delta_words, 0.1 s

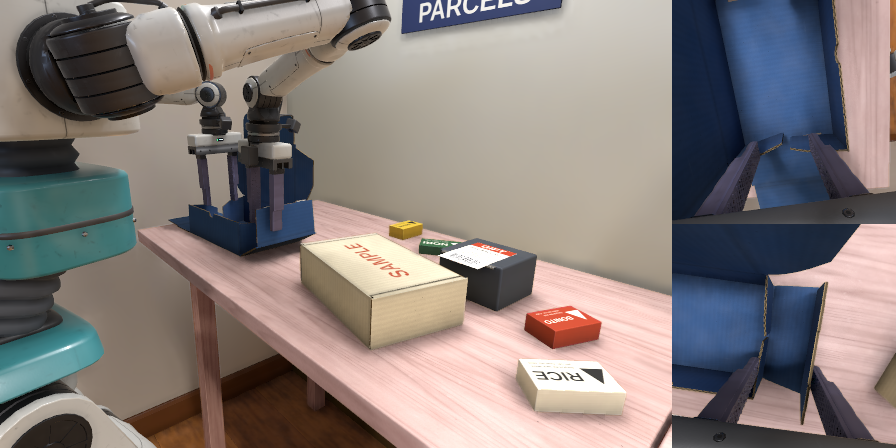R -148 230 852, -2 100 2, 68 3 -73, 67. L -299 228 1065, 2 100 1, -73 2 -68, 65. Base. Camera 1110, 0 27 96, 100 -1 0

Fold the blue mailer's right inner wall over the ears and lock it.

R right 1 down 2 near 1 tipnear 1 close 1 L left 6 down 17 away 6 tipnear 1 ccw 1 tipleft 1 open 1 B500500500
